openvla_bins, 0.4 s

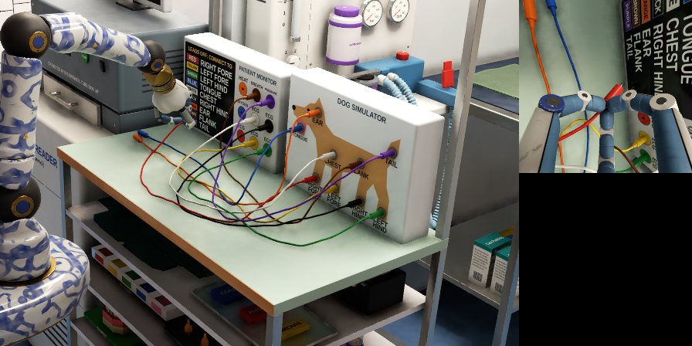R -187 -128 2144, 24 53 81, 96 -25 -12, 4, tips 0 -9 133, 10 6 131, -8 7 133. Base. Camera 842, 5 -91 -40

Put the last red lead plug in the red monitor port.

170 152 126 133 181 150 3 128 128 128 128 128 128 128 128 128 128 128 128
